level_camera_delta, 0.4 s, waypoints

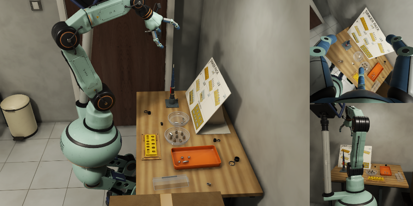R 58 506 1365, 58 75 31, 48 -1 -88, 126, tips 0 -71 147, 61 35 147, -61 35 147. Base. Camera 987, 0 56 83, 100 0 0

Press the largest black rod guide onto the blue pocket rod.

R592518491490493504473t500510500i485491500m515491500 B500500500
